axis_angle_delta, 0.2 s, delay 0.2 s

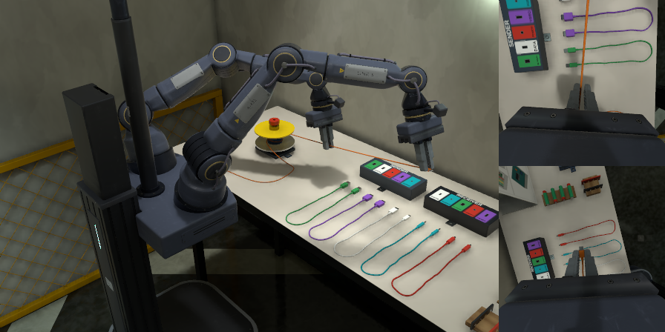R 435 -649 1067, -7 -37 -93, -98 18 0, 10. L 507 -242 943, -6 -28 -96, -98 18 1, 8. Base. Camera -629 -1297 1777, 52 69 -51, 77 -63 -5

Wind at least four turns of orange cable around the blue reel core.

right position: -0.5 0.3 0.0; rotation: 0.08 0.08 0.99 1.0; gripper: 0.0
left position: -1.4 0.3 -0.1; rotation: -1.00 -0.04 0.01 0.6; gripper: 0.0
base: 0.0 0.0 0.0
